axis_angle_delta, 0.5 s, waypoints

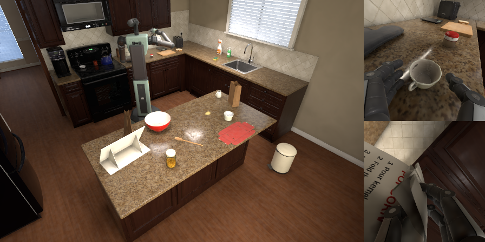R 723 -176 1440, 82 57 -1, -43 63 64, 1, tips 0 -8 143, 23 -4 145, 0 11 151, -23 -6 144. L 724 83 955, 82 -42 -38, -45 -89 2, 86, tips 0 52 145, 23 -50 146, 0 -51 146, -23 -50 147. Base. Camera -3154 -436 2303, 81 -5 -59, -7 -100 0

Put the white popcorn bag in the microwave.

right position: -0.2 0.1 0.1; rotation: -0.98 -0.14 0.17 0.1; gripper: 0.0; thumb: 0.0 0.9 -0.4; index: 0.0 -0.2 -0.1; middle: 0.0 -1.7 -0.7; ring: 0.0 -0.1 -0.1
left position: -4.3 2.3 1.8; gripper: 8.6; index: 0.0 0.0 0.0; middle: 0.0 0.0 0.0; ring: 0.0 0.0 0.0
base: 0.0 0.0 0.0
